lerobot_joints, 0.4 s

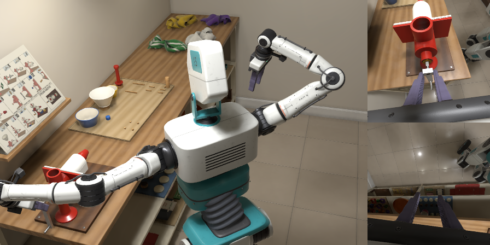R joints 37 129 8 122 138 -93 -1, 269 -345 319, 30 0 -96, -48 86 -15, 48. L joints 59 128 -74 67 -35 97 79, 148 657 170, 41 -41 -82, -70 -71 1, 25. Torso joints 320. Base. Camera -1106 595 1264, 76 -32 -56, -43 -90 -7
{"right_j1.pos": 36.8, "right_j2.pos": 129.5, "right_j3.pos": 8.2, "right_j4.pos": 121.7, "right_j5.pos": 137.8, "right_j6.pos": -93.2, "right_j7.pos": -1.3, "right_grip.pos": 38, "left_j1.pos": 59.2, "left_j2.pos": 128.1, "left_j3.pos": -74.1, "left_j4.pos": 67.2, "left_j5.pos": -34.9, "left_j6.pos": 96.8, "left_j7.pos": 79.0, "left_grip.pos": 20, "t1.pos": 320.4, "forward.pos": 0.0, "left.pos": 0.0, "turn_left.pos": 0.0}

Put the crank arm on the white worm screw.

{"right_j1.pos": 36.8, "right_j2.pos": 129.5, "right_j3.pos": 8.2, "right_j4.pos": 121.7, "right_j5.pos": 137.8, "right_j6.pos": -93.2, "right_j7.pos": -1.3, "right_grip.pos": 38, "left_j1.pos": 59.0, "left_j2.pos": 128.9, "left_j3.pos": -73.6, "left_j4.pos": 70.5, "left_j5.pos": -34.5, "left_j6.pos": 95.0, "left_j7.pos": 80.9, "left_grip.pos": 0, "t1.pos": 320.5, "forward.pos": 0.1, "left.pos": 0.0, "turn_left.pos": 0.0}
